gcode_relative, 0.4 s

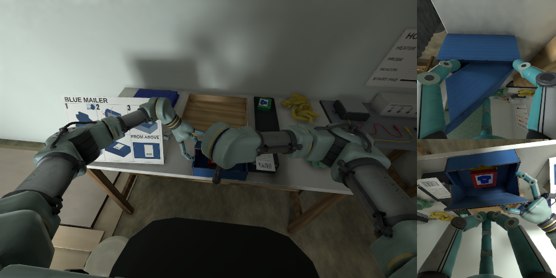R 476 7 238, 62 2 -78, 44 81 38, 0, tips 0 -8 148, 7 4 148, -7 4 148. L 579 102 102, 0 -57 -82, 85 43 -31, 105, tips 0 61 147, 52 -31 147, -52 -30 147. Base. Head 6 48. Camera 103 10 691, 66 7 -75, 11 -99 0

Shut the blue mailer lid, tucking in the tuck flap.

T1 G91 G1 X15.1 Y29.5 Z-6.3 A-2.8 B3.6 C2.9 S0.0
T1 M100 (thumb) 0.0 1.2 -2.2
T1 M100 (index) -5.0 -2.5 -2.4
T1 M100 (middle) 5.1 -2.6 -2.8
T2 G91 G1 X0.0 Y0.4 Z0.0 A0.0 B0.0 C0.0 S103.5
T2 M100 (thumb) 0.0 -1.4 -0.2
T2 M100 (index) 1.4 0.6 -1.0
